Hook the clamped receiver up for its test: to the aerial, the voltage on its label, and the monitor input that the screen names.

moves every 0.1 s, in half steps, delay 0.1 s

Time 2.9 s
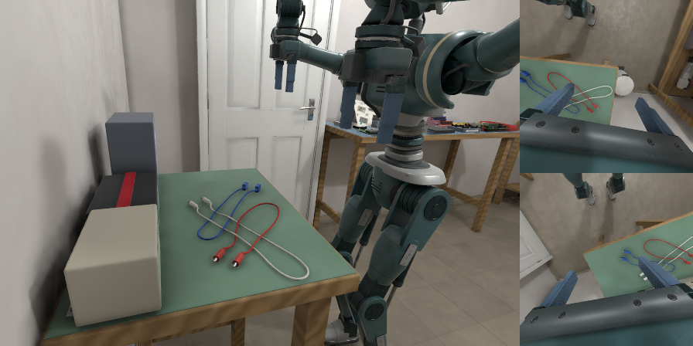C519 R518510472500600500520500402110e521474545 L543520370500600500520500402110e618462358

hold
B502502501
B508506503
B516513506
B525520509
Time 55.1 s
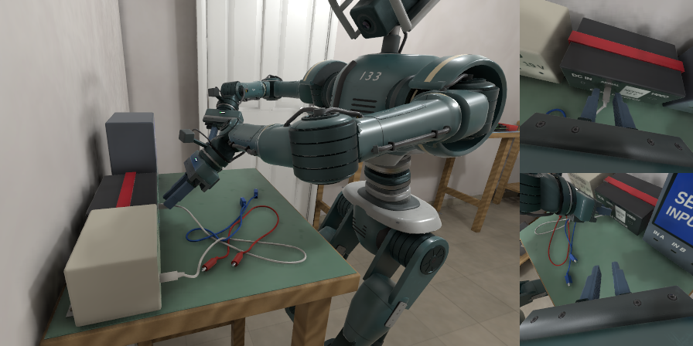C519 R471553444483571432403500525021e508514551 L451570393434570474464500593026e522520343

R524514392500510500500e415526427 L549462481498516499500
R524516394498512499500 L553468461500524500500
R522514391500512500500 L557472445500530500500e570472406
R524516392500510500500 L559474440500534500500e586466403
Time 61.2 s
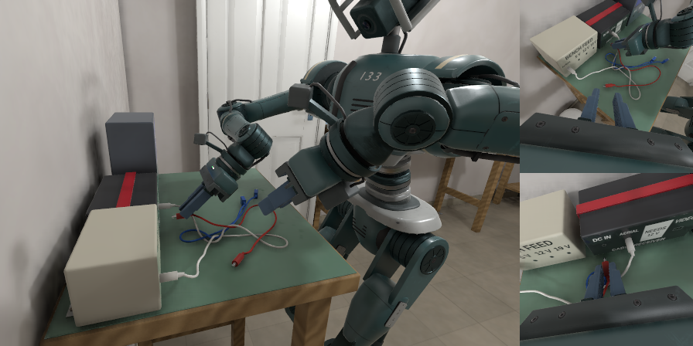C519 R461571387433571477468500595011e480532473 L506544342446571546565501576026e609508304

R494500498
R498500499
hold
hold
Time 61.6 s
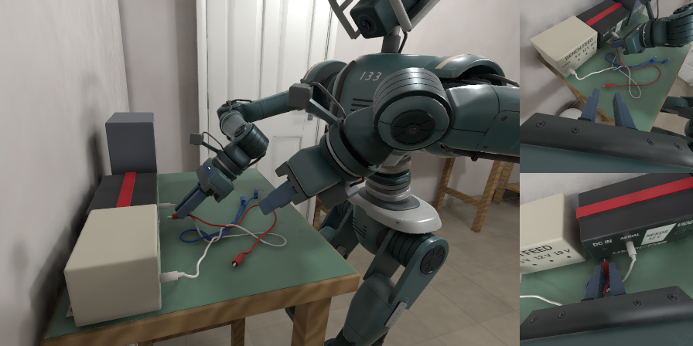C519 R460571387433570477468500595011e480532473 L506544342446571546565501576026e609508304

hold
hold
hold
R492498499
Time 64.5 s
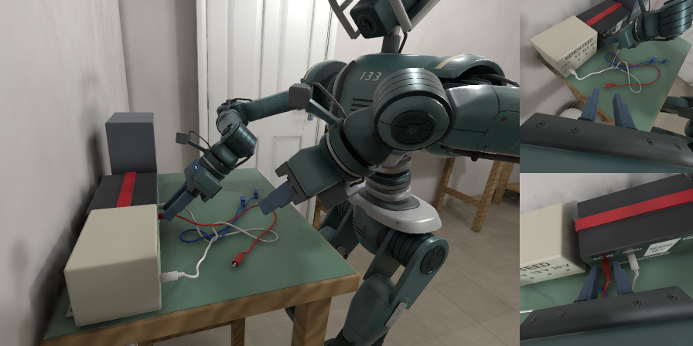C519 R454570385433571478469500595025e480531472 L506544342446571546565501576026e609508304

R520476505500498500496
R530466506500496500500
R540468501500490500500
R547480493500480500500
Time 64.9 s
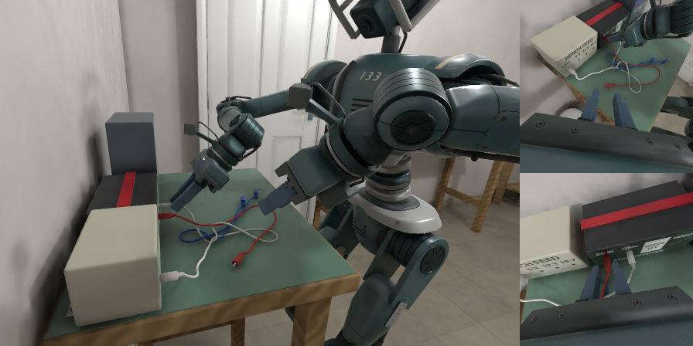C519 R460564386434571475465500594021e479529473 L506544342446571546565501576026e609508304

R551492486500472500500
R553498482500466500500
R553502480500464500500
R552504478500464500500
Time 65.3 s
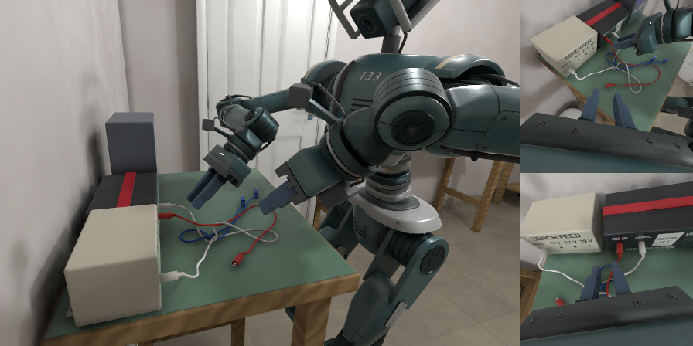C519 R471563383441571461445500583021e479529476 L506544342446571546565501576026e609508304

R552504478500464500500
R554502478501464498500
R553502480501464498500
R551502480500464500500
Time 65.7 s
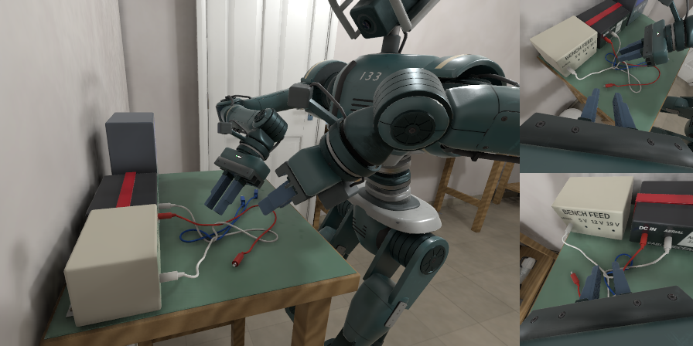C519 R482564378454571447425500566021e479529477 L506544342446571546565501576026e609508304

R551502480500462500500e496490505
R554502478500462500500
R548504478498466499500
R544508477498470499500
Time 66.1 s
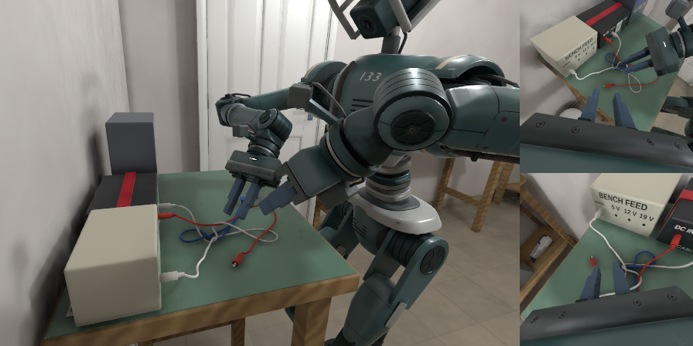C519 R493564374469571436410500544021e478528477 L506544342446571546565501576026e609509304

R531512479501478498500
R517514482501486498500
R506512489500494500500
R502508494
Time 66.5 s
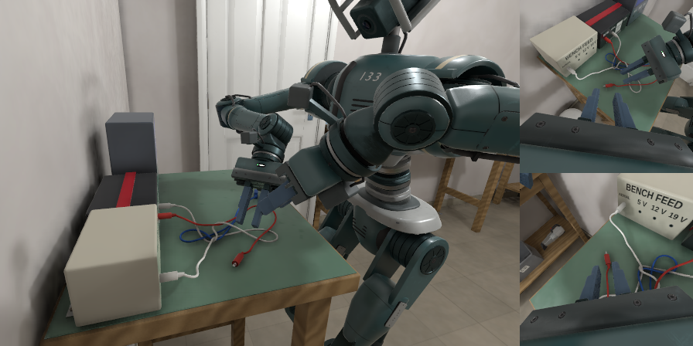C519 R497567370477571433406500533021e479529475 L506544342446571546565501576026e609509304

hold
hold
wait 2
R495510490
R489522477
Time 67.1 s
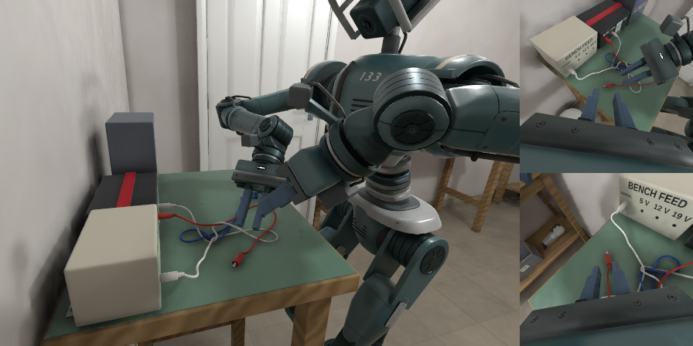C519 R497567370477571433406500533021e479529475 L506544342446571546565501576026e609509304

R486536468
R484542465
R488542473500498500500
R493536483
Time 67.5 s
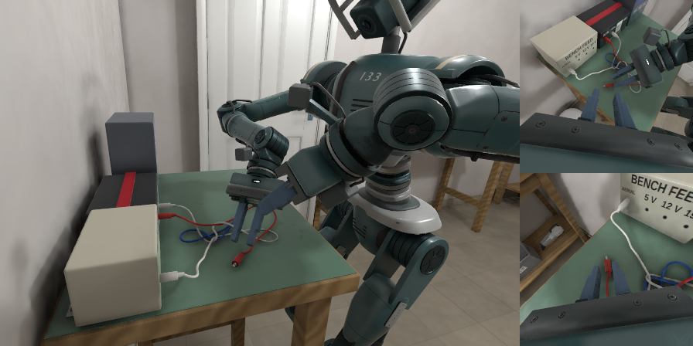C519 R494575363477571433406500533021e481534470 L506544342446571546565501576026e609509304

R498526493e504506495
R499514497
hold
R500502500
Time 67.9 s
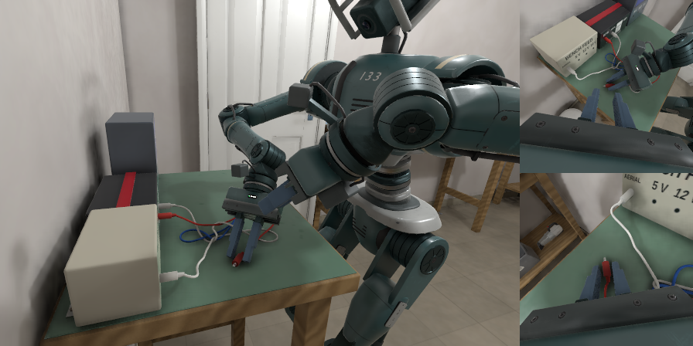C519 R494579361477571433405500532021e482534469 L506544342446571546565501576026e609508304

hold
hold
hold
R500500500500500500478
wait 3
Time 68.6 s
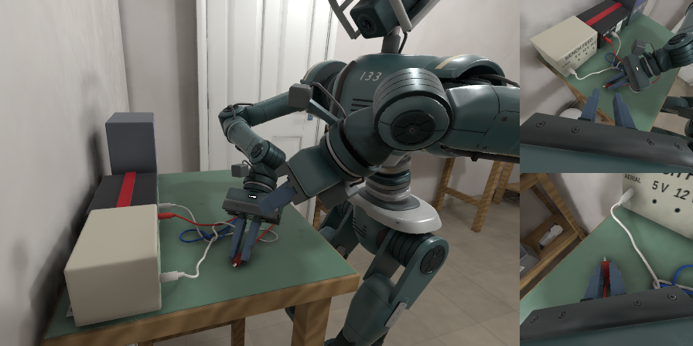C519 R494579361477571433405500532011e482534469 L506544342446571546565501576026e609508304

R500498500
R500490500500504500500
R502476501500510500500
R506458502500518500500
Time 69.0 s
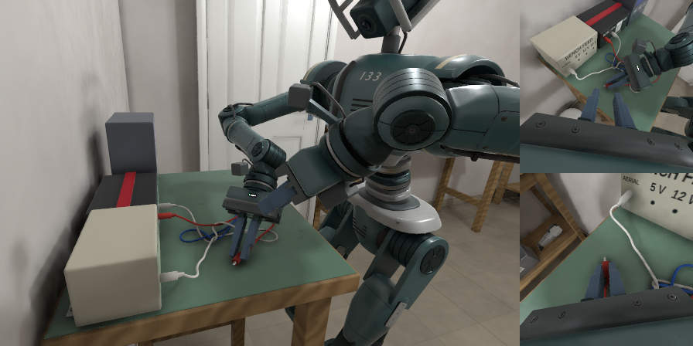C519 R494577362475571434406500535011e482534469 L506544342446571546565501576026e609508304

R508446503500526500500
R504448501500532500500
R495462502500536500500
R477480505499538502500
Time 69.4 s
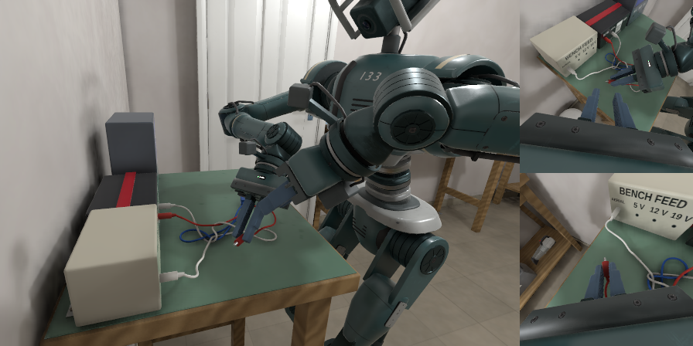C519 R494567362462571441416501555011e483532463 L506544342446571546565501576026e609508304

R463496504500540500500
R456504504500540500500
R452508505502538501500e508494477
R452508505502538501500e505478474
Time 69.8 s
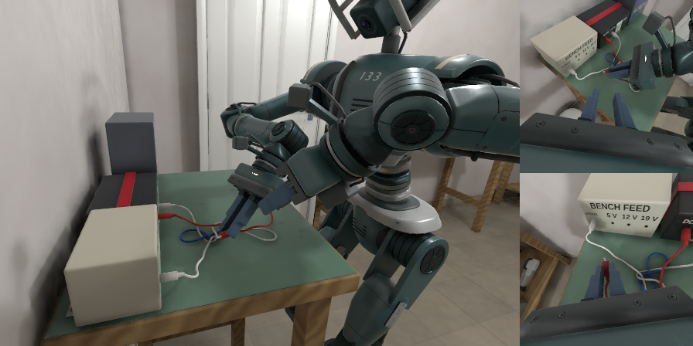C519 R487567363448571452433501574011e485533459 L506544342446571546565501576026e609508304

R452508505500538500500e506474470
R454510499499538502500e509474467
R455514495500536500500e515480463
R455512491500528500500e515488469
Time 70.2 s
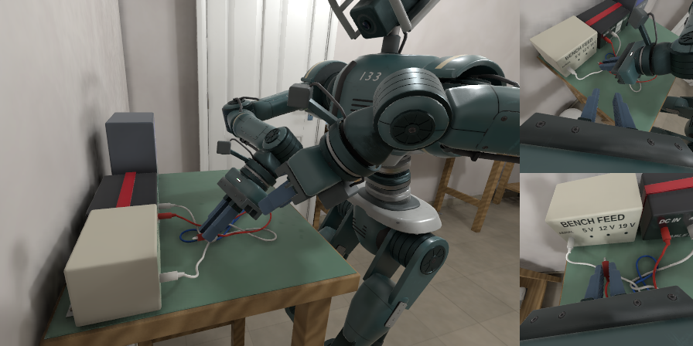C519 R476570363436571471459500591011e488527450 L506544342446571546565501576026e609508304

R458508488500518500500
R470504490500510500500
R481502494
R491500497
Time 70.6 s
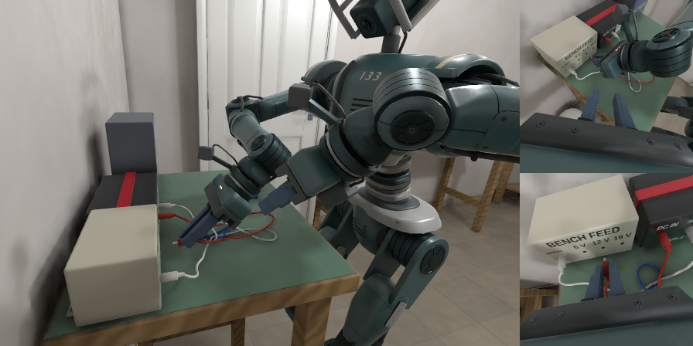C519 R469571361433571477468500595011e490526447 L506544342446571546565501576026e609508304

hold
hold
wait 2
R492500497
R487502495
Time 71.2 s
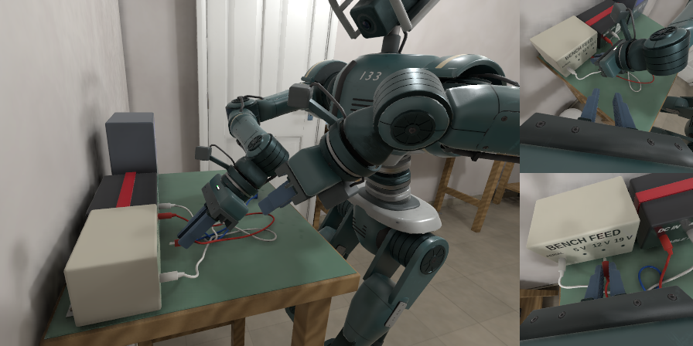C519 R468571361433571477467500595011e490526447 L506544342446571546565501576026e609508304

R483502494
R483500494
R485498495
R485498495
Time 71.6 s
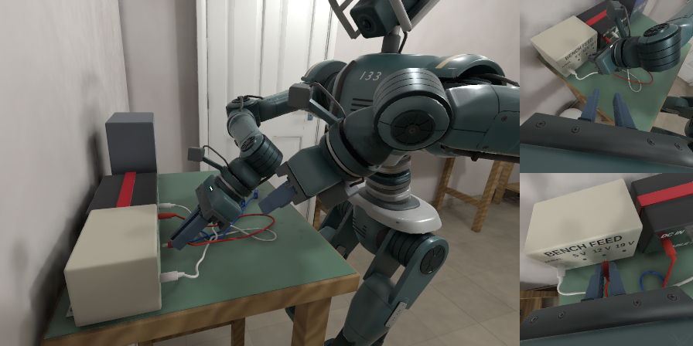C519 R465571360433571477467500595011e490526446 L506544342446571546565501576026e609508304

R481500494
R477498492
R474496491
R470496490
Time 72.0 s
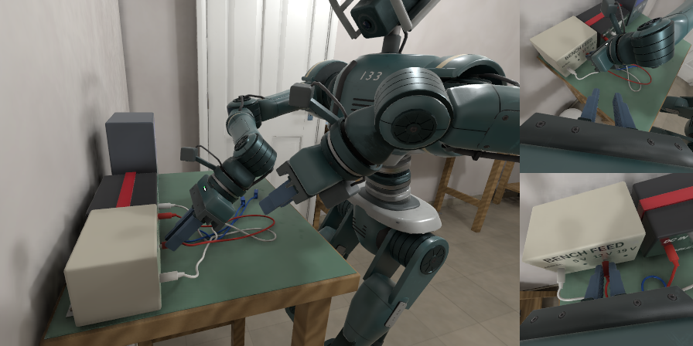C519 R463571359435572478468500595011e490526445 L507543342446571546565501576026e609508304

R472496490
R477496492
R481498494
R487498495
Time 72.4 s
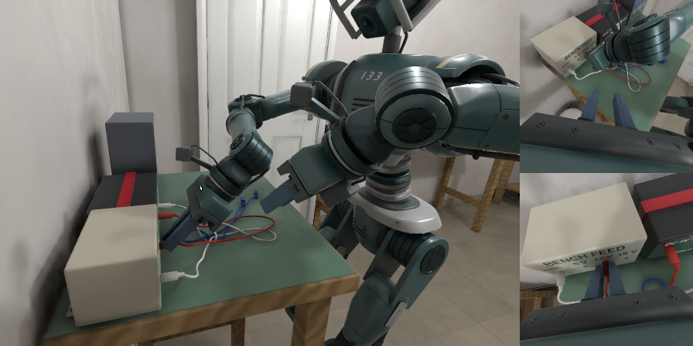C519 R462571359435573478468499595011e491526445 L507543342446571546565501576026e609508304

R494498498496498505500
R502500501
hold
hold
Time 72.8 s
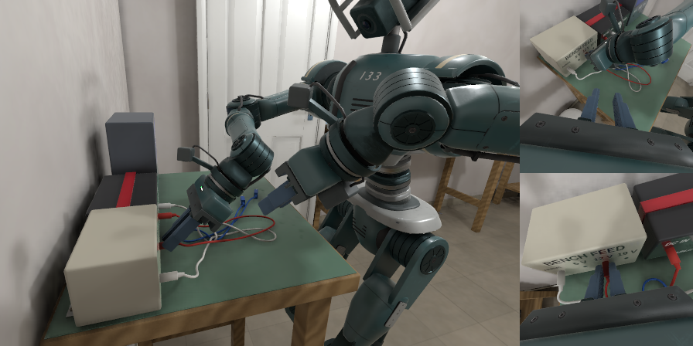C519 R462571359434571477467500594011e490526446 L506544342446571546565501576026e609508304

R502498501
hold
R502498501500500500515
hold
hold
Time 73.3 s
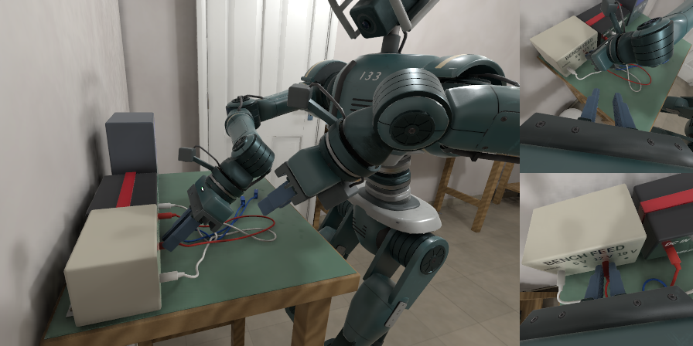C519 R462571359434571477467500594017e490526446 L506544342446571546565501576026e609508304

hold
R502500501
R508492503
R513484505500500500496
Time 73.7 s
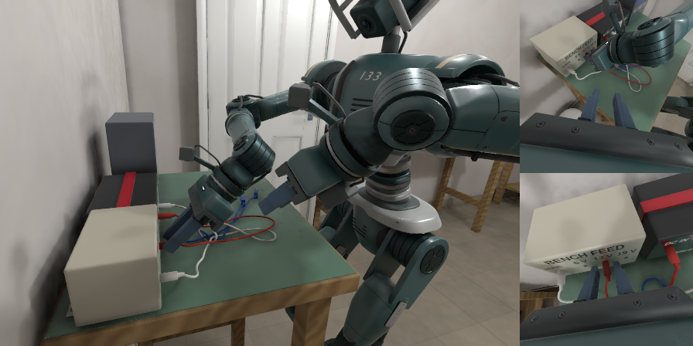C519 R463571359434571477467500594026e490526446 L506544342446571546565501576026e609508304

R523472514500496500500
R530466525500492500500
R530472542500482500500
R526484555500474500500
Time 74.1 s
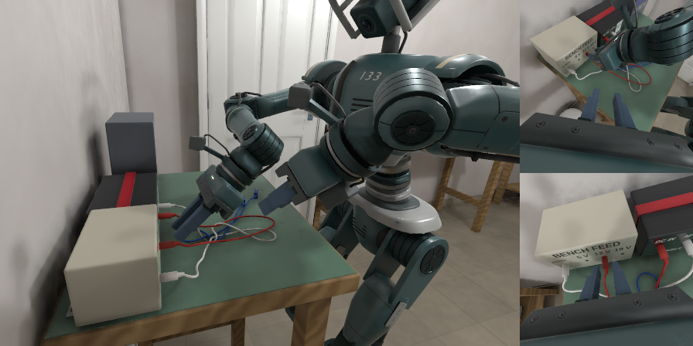C519 R468565363435571473463500593022e485523453 L506544342446571546565501576026e609508304

R522496565500468500500
R521500568500464500500
R520502570503462499500
R520502570503462499500
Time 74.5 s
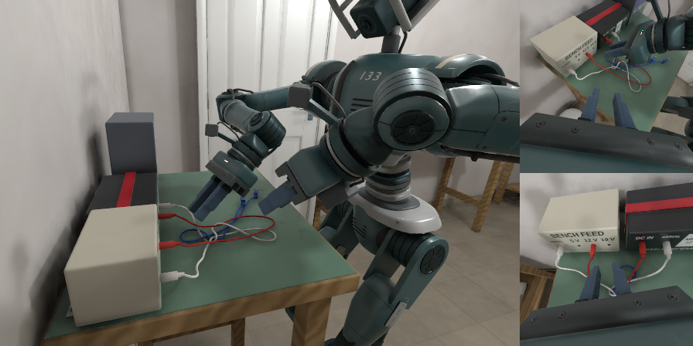C519 R473563377442570458442500581022e478523473 L506544342446571546565501576026e609508304

R520502570500462500500
R520502570500462500500
R520502570500462500500e502480606
R518502570500462500500e510478607
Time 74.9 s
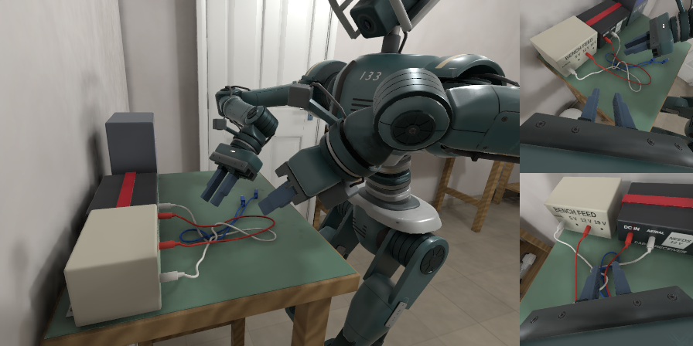C519 R477564392456571444421500562022e477521496 L506544342446571546565501576026e609508304

R518500570501462498500
R520500570501462498500
R520500570500462500500
R520502570500462500500
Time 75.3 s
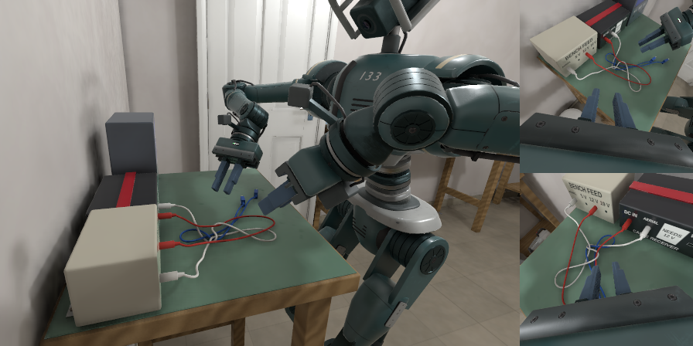C519 R481564407473571435407500538022e482516519 L506544342446571546565501576026e609508304

R518502570500462500500
R519500568500464500500
R520500570502462501500
R519500568502462501500
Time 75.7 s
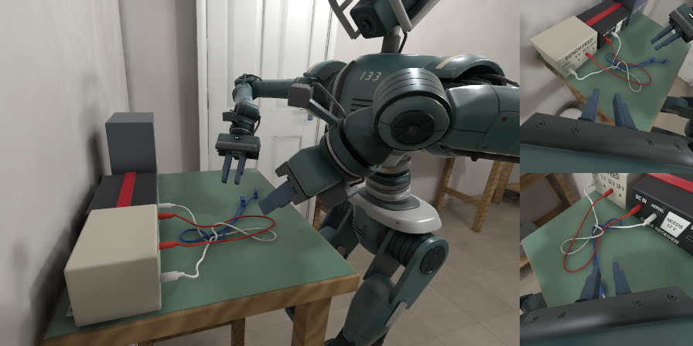C519 R486564421492571430401500512022e492511536 L506544342446571546565501576026e609508304

R517504561500466500500
R517508550500470500500e534496537
R513512530500478500500e518500517
R509512510500486500500e503502503
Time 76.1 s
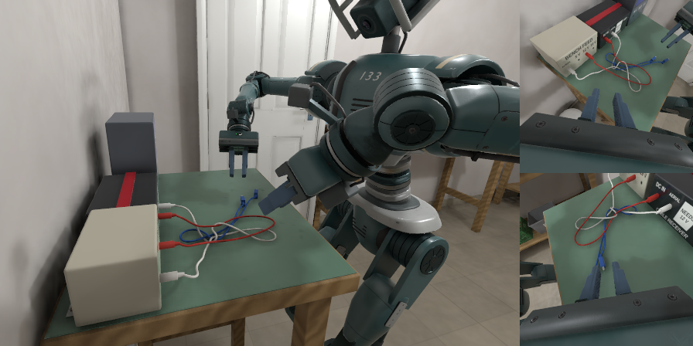C519 R489565433508570430401500489022e499509544 L506544342446571546565501576026e609508304

R504512499
hold
hold
hold
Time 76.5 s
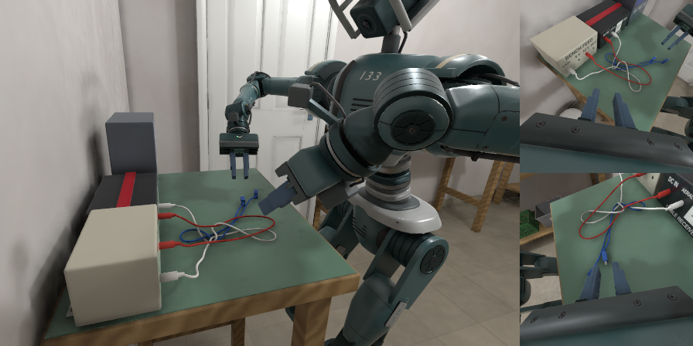C519 R490566434511570430401500484022e499510544 L506544342446571546565501576026e609508304

hold
R504510489
R507524479
R510536472
R511542468
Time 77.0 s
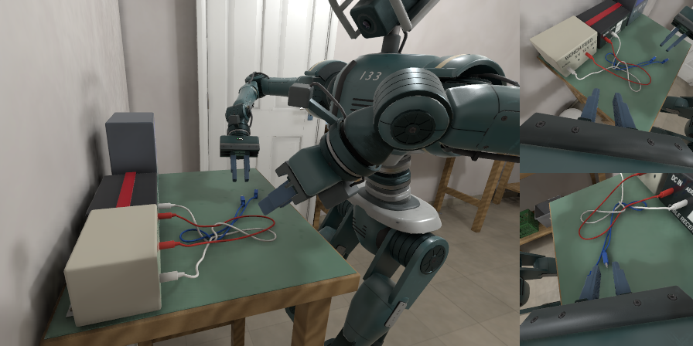C519 R491570431511571430401500484022e495511540 L506544342446571546565501576026e609508304

R507542475
R505536485
R503524492
R499514497500500500500
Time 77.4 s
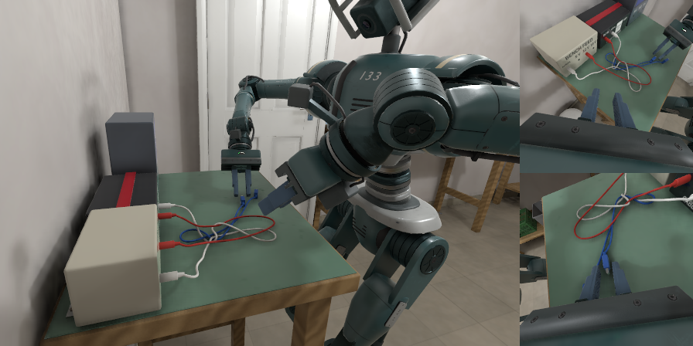C519 R492578426511571430401500484022e492515535 L506544342446571546565501576026e609508304

hold
R500502500
hold
hold
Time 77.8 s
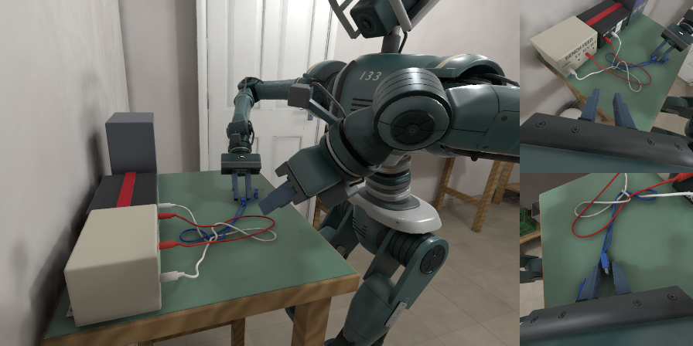C519 R492579426511570430401500484022e491515535 L506544342446571546565501576026e609508304

hold
R500500500500500500478
hold
hold
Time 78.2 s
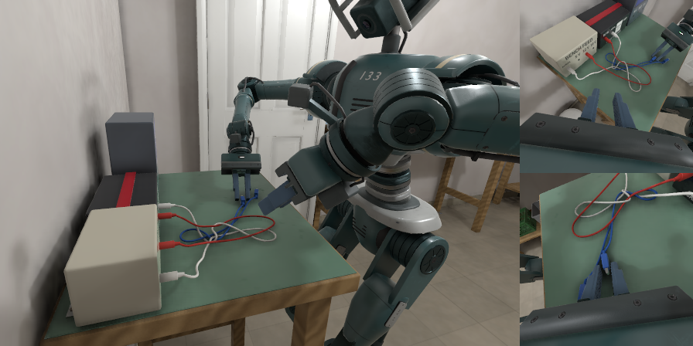C519 R492579426511570430401500484010e491515535 L506544342446571546565501576026e609508304

hold
R500498500
R500490500500496500500
R502480501500494500500
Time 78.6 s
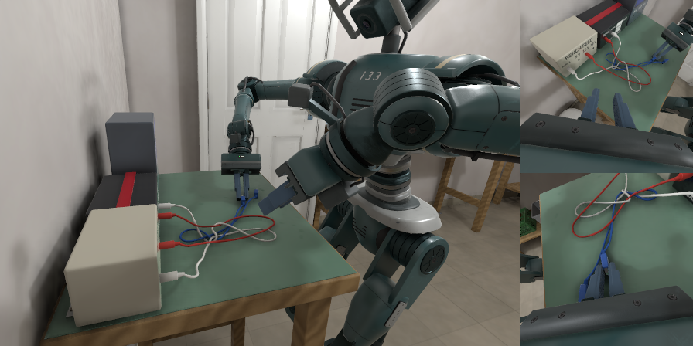C519 R492578426512571430401500483010e492515535 L506544342446571546565501576026e609508304

R500466500499488502500
R500458500499484508500
R494462498497482516500e501478504
R491474497493480521500
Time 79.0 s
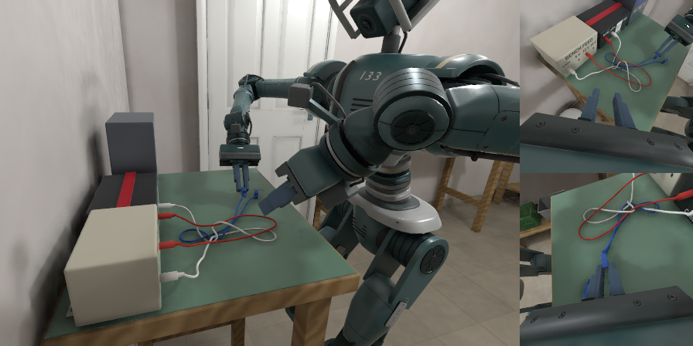C519 R492571426515571431404494473010e492511536 L506544342446571546565501576026e609508304

R487482495492480525500
R485486495490480528500 L499500502500500500507
R485488495488480530500 L495502513503500497500
R485490495487482527500 L492504531506500494500
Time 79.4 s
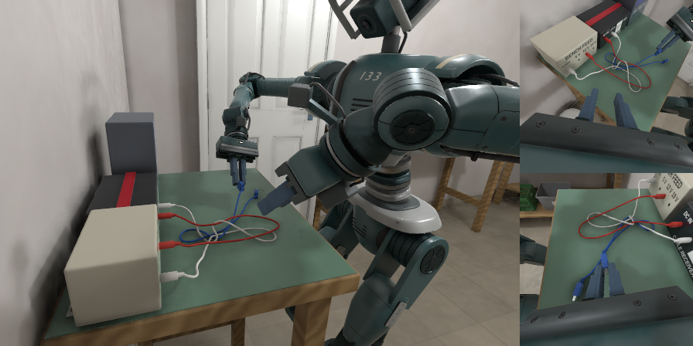C519 R489568425512568428412473460010e493511537 L506544343447571546565499576033e608508304

R483488494487482527500 L482506557513500487500
R485488495487482527500 L474508582518500483500
R485488495485480526500 L469512597521500482500e418484493
R484488497483480526500 L469512603522500480500e408486496
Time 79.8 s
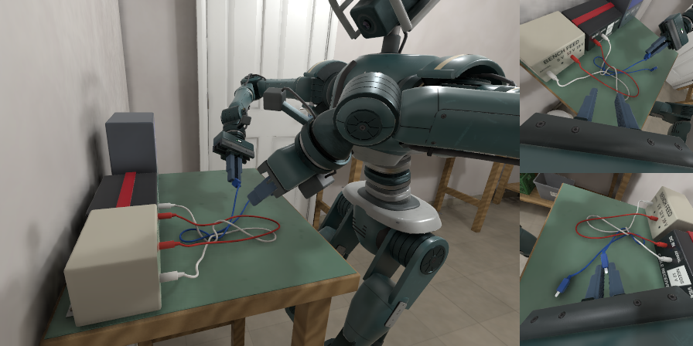C519 R486565424509562422426452453010e494513538 L501546359454570555564483575033e595506302

R484490497483480526500 L468510605522500480500e402492502
R485490495481482523500 L468512607524500479500e403496507
R485488495481482523500 L468512605524500479500e402496515
R485488495479480525500 L467512603524500481500e401502523
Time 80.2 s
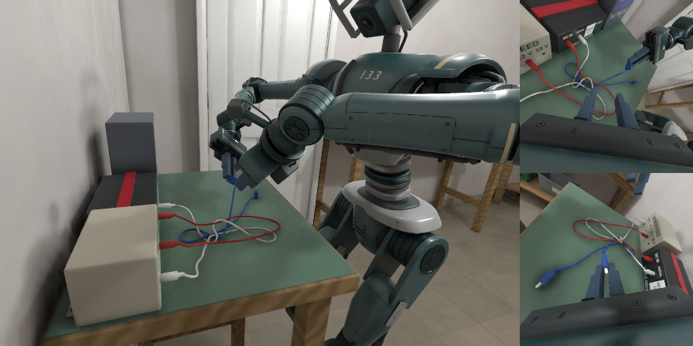C519 R483563423510553416442434452010e496517540 L493548381465566567560461570033e573505304

R485488495480480523500 L468512601523500482500e406508529
R485490495480482521500 L470514595520500484500
R491492497484486516500 L477514573515500488500
R494494498488490511500 L485512550509500492500
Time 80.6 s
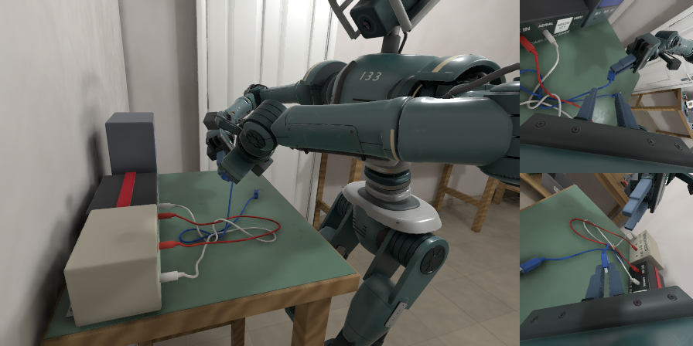C519 R480560422514542411459420456010e497523540 L486551401472559576555445563033e555507310

R499496497494494506500 L493508525
L497504509
hold
hold
